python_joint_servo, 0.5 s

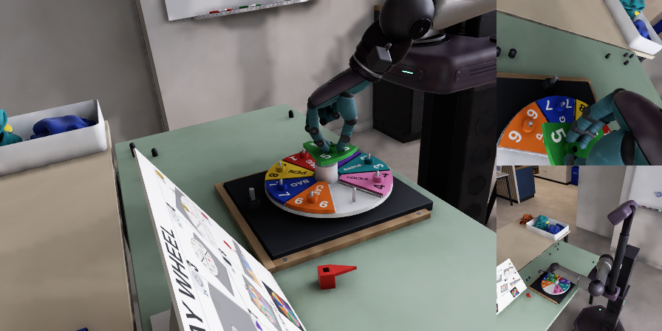R joints -102 79 -85 111 56 52 44, 428 228 141, 0 0 -100, 75 -66 0, 11, tips 15 31 124, 24 56 125, 6 58 125, -10 43 55, -22 42 51. Torso joints 719. Base. Camera 758 813 448, -25 -86 -45, -93 34 -12
arm.servo_j([-1.777, 1.377, -1.477, 1.933, 0.984, 0.901, 0.769])
arm.gripper.move(0.011)
arm.move_thumb(0.015, 0.031, 0.124)
arm.move_index(0.024, 0.056, 0.125)
arm.move_middle(0.006, 0.058, 0.125)
arm.move_ring(-0.010, 0.043, 0.055)
arm.move_little(-0.022, 0.042, 0.051)
torso.move(0.719)
base.move(0.000, 0.000, 0.000)

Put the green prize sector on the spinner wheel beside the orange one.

arm.servo_j([-1.797, 1.514, -1.448, 1.764, 0.964, 1.082, 1.097])
arm.gripper.move(0.000)
arm.move_thumb(0.017, 0.046, 0.119)
arm.move_index(0.022, 0.049, 0.122)
arm.move_middle(0.005, 0.050, 0.121)
arm.move_ring(-0.010, 0.044, 0.055)
arm.move_little(-0.021, 0.042, 0.051)
torso.move(0.720)
